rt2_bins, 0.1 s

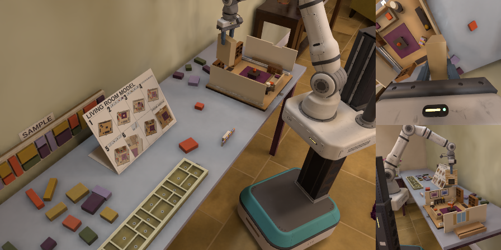R 235 -519 288, 0 1 -100, 99 11 0, 36. Base. Camera 1087 750 1102, -33 -66 -68, -90 44 1

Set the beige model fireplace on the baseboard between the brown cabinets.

0 121 119 130 129 127 105 182 128 128 128
